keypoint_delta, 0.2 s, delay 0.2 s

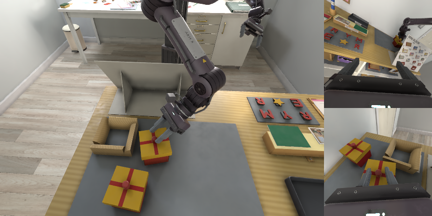R -20 490 318, -69 64 -33, -43 0 90, 40. L 506 397 895, -33 39 -86, -89 -43 15, 110. Base. Camera 631, 0 74 68, 100 0 0

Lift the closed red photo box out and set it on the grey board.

R511454519522501480506501471 L500500500500500501500500500 B500500500
